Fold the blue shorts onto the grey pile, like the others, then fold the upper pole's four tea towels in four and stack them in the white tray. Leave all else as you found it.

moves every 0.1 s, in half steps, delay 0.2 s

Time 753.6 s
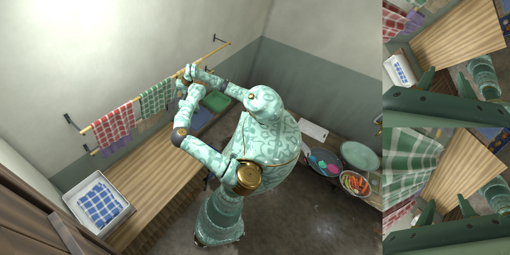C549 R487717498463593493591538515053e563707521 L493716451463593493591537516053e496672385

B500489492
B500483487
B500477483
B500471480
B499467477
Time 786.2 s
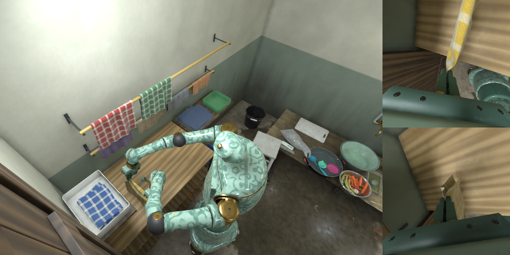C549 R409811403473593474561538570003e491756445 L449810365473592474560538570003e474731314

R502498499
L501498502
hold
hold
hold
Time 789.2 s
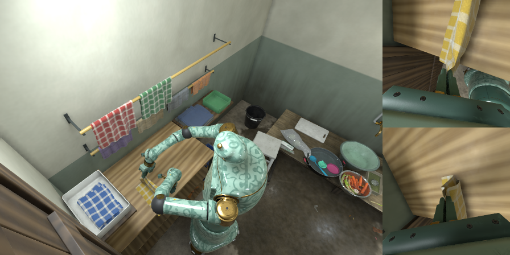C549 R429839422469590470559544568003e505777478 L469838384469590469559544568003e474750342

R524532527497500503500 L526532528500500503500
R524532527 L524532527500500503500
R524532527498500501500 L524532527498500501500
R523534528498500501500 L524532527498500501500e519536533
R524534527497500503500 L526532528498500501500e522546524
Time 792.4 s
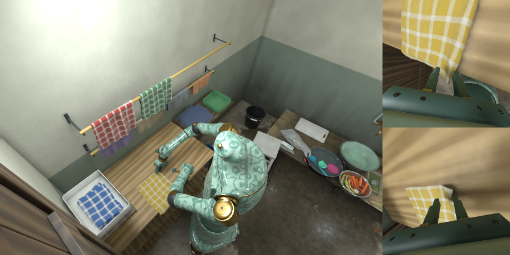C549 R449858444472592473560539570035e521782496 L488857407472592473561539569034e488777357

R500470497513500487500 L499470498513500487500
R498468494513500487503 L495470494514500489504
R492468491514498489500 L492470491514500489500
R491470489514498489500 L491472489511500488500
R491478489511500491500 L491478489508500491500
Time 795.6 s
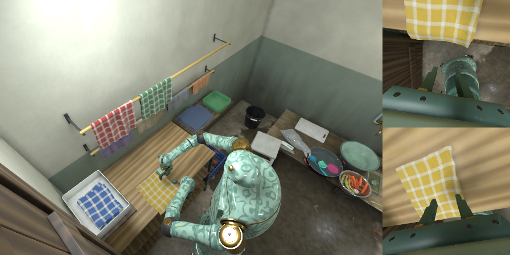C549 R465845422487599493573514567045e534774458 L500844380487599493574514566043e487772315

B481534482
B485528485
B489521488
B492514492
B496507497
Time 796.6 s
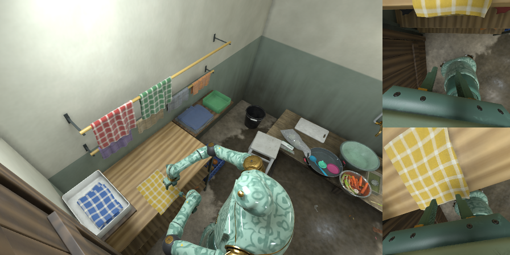C549 R476845407487599494578514561045e546774440 L507844362487599494579514560043e489772301

R520500499498516507500 L489502496498516507504
R530500502495522509500 L483502495496522511500
R536500499494528512504 L482504494494526512500
R537500501494532515500 L481504492494530515500
R536502499494532515500 L479506494494532515504
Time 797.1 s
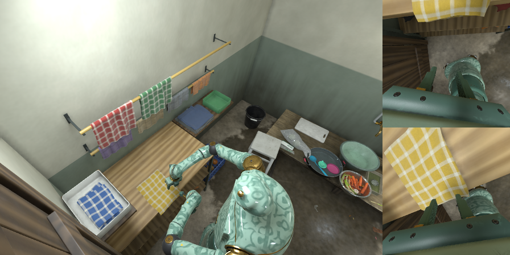C549 R480845407480598494584520550045e553775446 L504845362480598494584520550047e489772301

R533500496493530513500 L478506495494532515500
R530500496493530513503 L478508495494530515500
R529500494493530513500 L478508495494530515500
R528500493493530513500 L478508495494530515504
R524502491494532515500 L476508496494530515500
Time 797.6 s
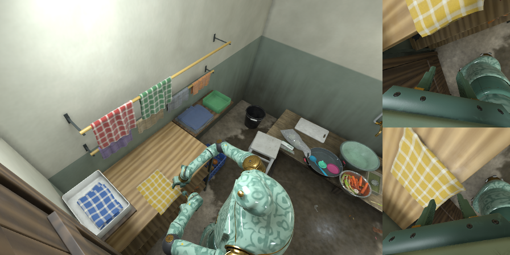C549 R489845407465594497591535523052e565778451 L499847360465594496591535522051e489772301

R520502489494532515504 L476510496497530515500
R518504488497528518500 L477510498498528517500
R516504487501526520500 L477510498501526520504
R516506485505524522500 L476510499505524525500
R515508483507522525505 L473510499507522525500
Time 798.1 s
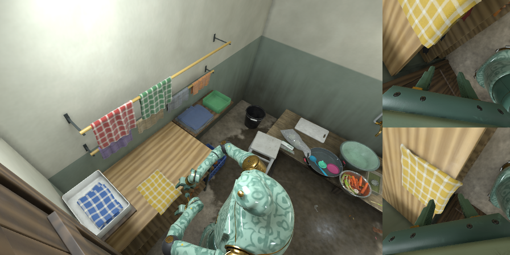C549 R495846404451587504587549496056e573785450 L492849359451587504587549496058e488773299

R513512481509522526500 L473512499509520526500
R513516481509522526500 L473512499509520526504
R513518481509520526500 L474514500509522526500
R510520481509520526504 L474514500509522526500e505518483
R509522482510522528500 L476516502509522526500e509528477
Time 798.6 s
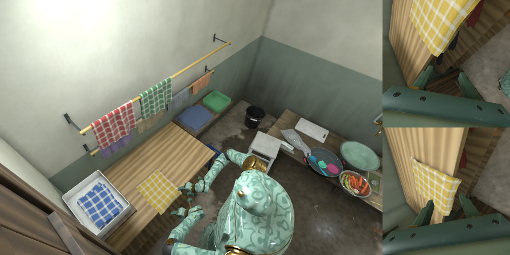C549 R498849399435573521571568483061e579797442 L485853359434573520571569483063e489775296

R507524484510522528500 L477516503509522526505e513532474
R504522486509522526500 L477516506510522525500e514532476
R501524492509522526505 L478516508511520527500e516532479
R497524497511520527500 L479516509511518527500e520534484
R496524498514518527500 L480518511514518527505e524536485
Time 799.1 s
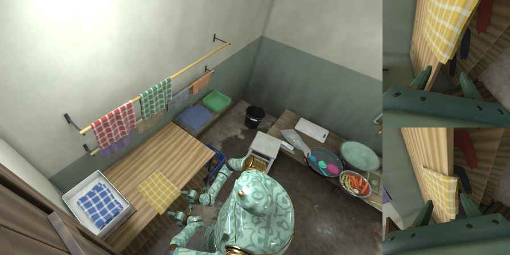C549 R500855395425553540548585477070e583808427 L478857360425553540548585477068e492783290

R493524501516516526500 L479520512517516525500e529540492
R490528503517514525505 L479522515519516526500e536542497
R485532507519514526500 L477524516520516525500e542544504
R485532510517514525500 L480524516519514523503e549544512
R488526507515512519500 L483518514515512519500e545538515
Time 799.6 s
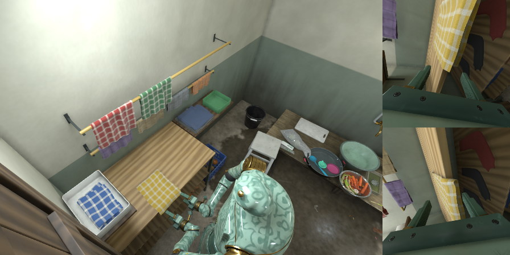C549 R498862396423526558522596485075e580814410 L472863364422527557522596485073e501794289

R492516506510508512500 L490512510511508514500e534526513
R495508504 L495506504e518514509
hold
hold
L500498500500500500500
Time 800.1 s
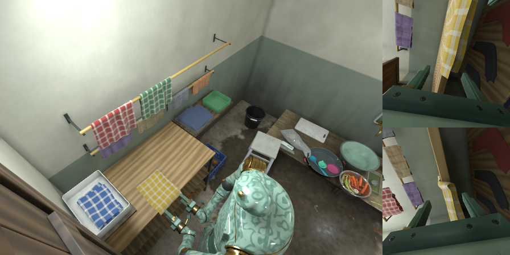C549 R495867397425510565508599493075e575815400 L469866367425510565508599493076e508800292

L498500501
L498502504
R498502501500502500503 L501504507499500498503
R497502503499502498500 L501504507e508506501
R495502504 L499506508499500498500e511508501
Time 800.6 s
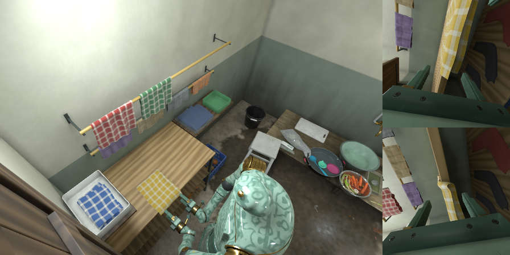C549 R495868397425511565508599493078e575815400 L469867367425511565508599493078e509800293

R497502505499500498500 L499506508e511506504
R497502505499500498500 L499504511499500498500e508504506
R495502507499500498500 L499504511e508504506
R494502505499500498503 L496504508499500498500
R494500505499500498500 L496504508
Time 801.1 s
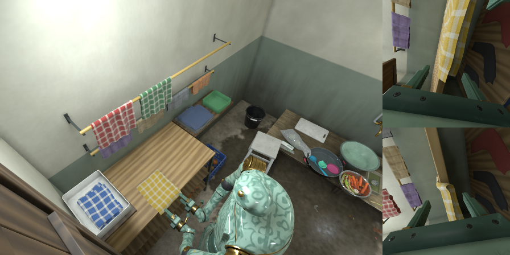C549 R494868399425512565510599492078e574815400 L469868370425512565509599492079e512802294

R494500505499500498500 L495504509497500500500
R494502505 L495502509
R495500507 L494500508
R494500505 L492500506
R494500505 L494500508
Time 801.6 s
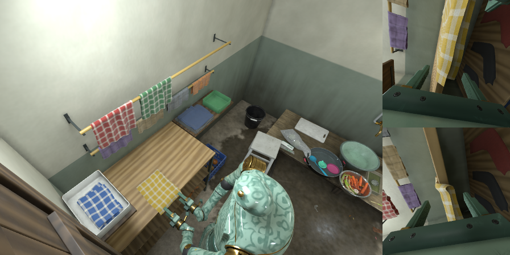C549 R492869400426514565510599491081e573814401 L467869372425514565510599490079e513802297

R492500506 L492500509
R492498506 L492500509
R492498506 L494500508
R494500508 L494500508
R494500508 L494500508
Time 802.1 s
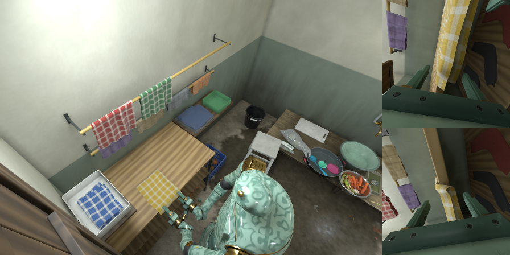C549 R490869402426514565510599491081e572814401 L465870375425514565510599490079e515802300

R494500505 L491498508
R494500505 L491498508
R492498506 L491500508
R492498506 L492500506
R492500506 L492500506
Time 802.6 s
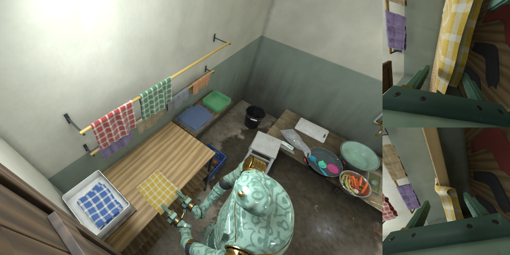C549 R488869404426514565510599491081e570813402 L462870377425514565510599490079e517802303

R492500506 L494500508
R494498508 L494500508
R494498508 L492498506
R492500506 L491498508
R492500506 L491500508
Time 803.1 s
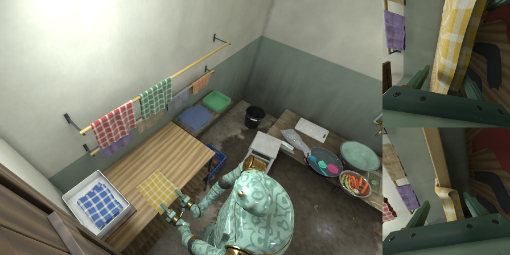C549 R486869406426514565510599491081e569813402 L460870379425514565510599490079e520802307

R492498506 L494498508502500499500
R494498508 L494494505
R494498505 L495494504
R498496501 L497498500
R502492499 L502496499
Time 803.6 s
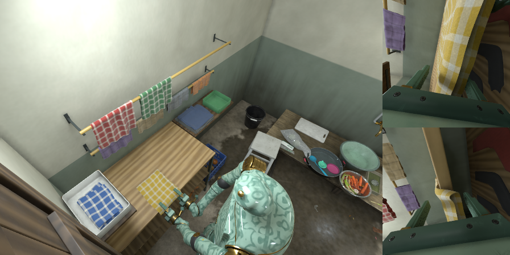C549 R484869407426514565510599491081e568812402 L458869380425514565511599491079e523803310

R504490499 L506490498e468498470
R503492497 L505488496
R503494495 L505490493
R506496495 L508492494
R508496494 L508494494
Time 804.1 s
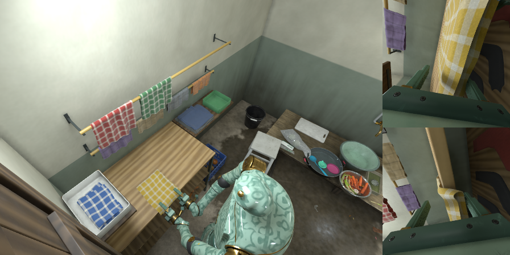C549 R484867407426514565511599491081e569812404 L459867380425514565511599491079e517802304

R508496494 L508494494
R506496495 L509494492
R506498495 L508496491
R508498494 L508496494
R508496494 L508494494
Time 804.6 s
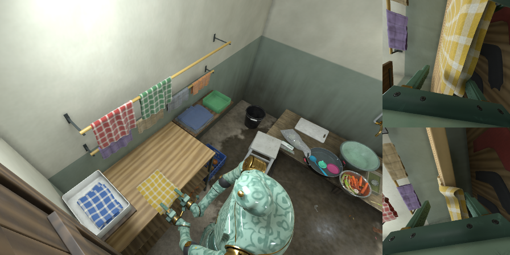C549 R486866405426514565511599491081e570813404 L461866378425514565510599491079e513802299

R506496495 L508492494
R505494496 L508492494
R503494497 L506492495
R503492497 L505490496
R503492497 L503490497
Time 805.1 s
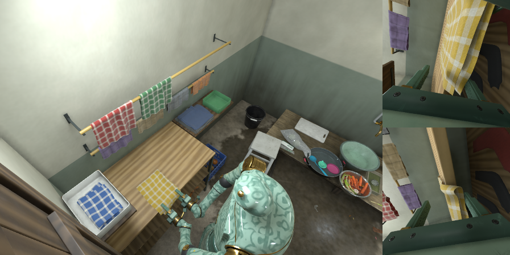C549 R487865404426514565511599491081e572813405 L463864376425514565510599491079e511801295

R502492499 L502492499
L502494499
hold
hold
R502498499
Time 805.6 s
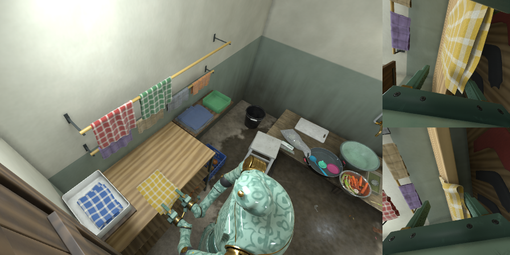C549 R488864404426514565511599491081e572813405 L464862376425514565510599491079e509801293

hold
L501500502
L501498502
hold
hold
hold
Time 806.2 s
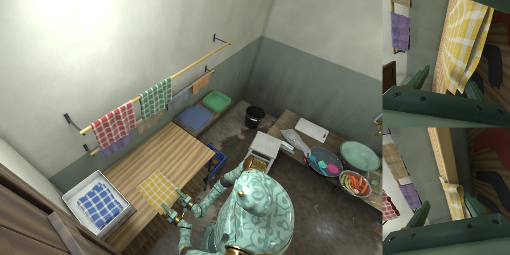C549 R488864404426514565510599491081e573813405 L464862376425514565510599491079e509801293

R500502500500500500486 L500502500498500501488
R500504500500500500472 L500504500498500501475
R500504500 L503506500
R502504499500500500487 L503506500502500499486
R502504499 L502506499
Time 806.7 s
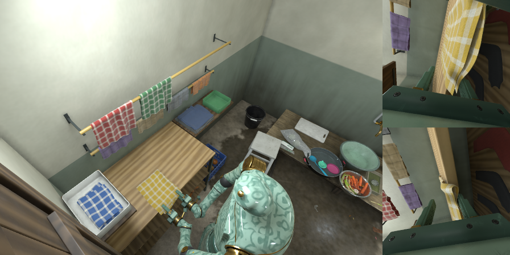C549 R488864404426514565510599491053e572813405 L464863376425514565510599491054e510801294

R502506499500500500487 L502506499500500500487
R500506500 L502506499
R502506499500500500486 L500504500500500500487
R502504499 L500504500
R502504499500500500487 L502506499500500500486
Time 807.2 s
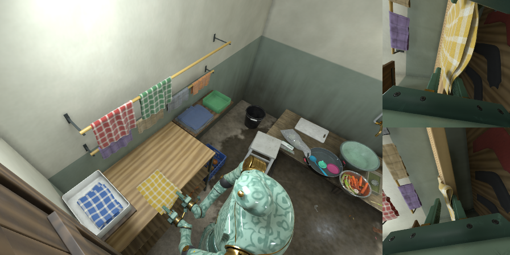C549 R488866404426513565510599491013e572813404 L464865376425514565510599491014e512802295

R500506500 L502506499
R500506500 L500504500
L502504499
hold
hold
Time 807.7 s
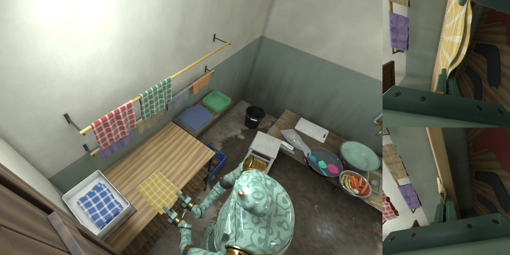C549 R488867404426513565510599492003e571813402 L464866376425513565510599491003e513802296

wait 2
R500500500 L500500500
R500492500e504492499 L500494500e503494495
R500480500e511482494 L500482500e512488493
R500468500e513472487 L500468500e516478492
R502460499e513466487 L502460499e516470492
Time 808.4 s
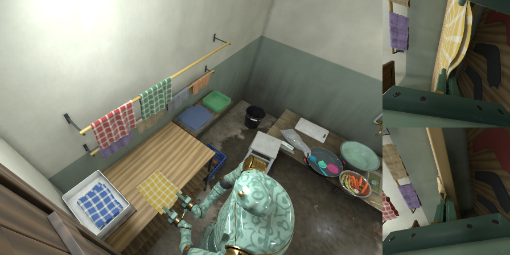C549 R488865404426514565511599491003e572812402 L464864376425514565510599491003e514801295

R502452499e515462490 L502452499e511464488
R500446500e517462496 L502446499e506462482
R500450500e513462494 L500450500e507462489
R502458499e508460491 L500458500e510462497
R500458500e505460491 L500458500e511462501
